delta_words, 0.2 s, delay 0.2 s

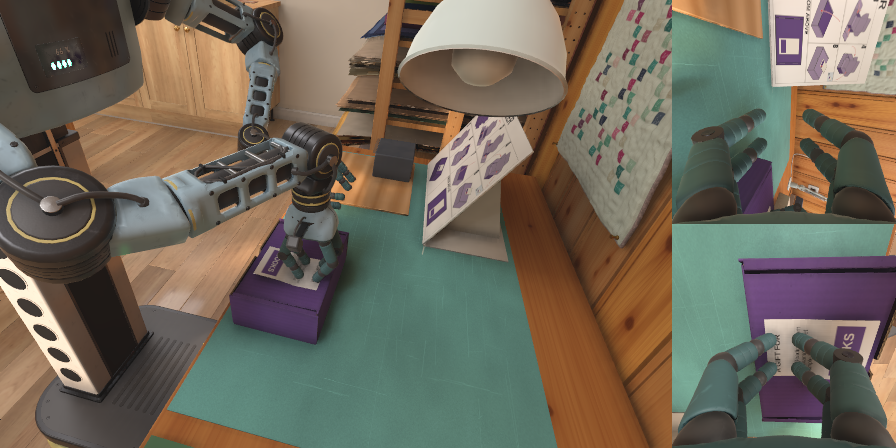R -12 453 487, 3 100 -1, -97 3 24, 15, tips 18 -15 131, 19 16 131, -19 16 131, -19 -16 131. L 44 431 713, 91 34 -23, 33 -94 -8, 37, tips 19 27 131, 19 -27 131, -19 -27 131, -19 27 131. Base. Camera 1246, 4 59 81, 100 -7 0

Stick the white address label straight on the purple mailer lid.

R left 10 up 7 near 4 tipaway 0 open 11t500494500i500506501m500507501r500493501 L right 1 down 1 tipaway 0 close 1t500499500i500501500m500500500r500499500
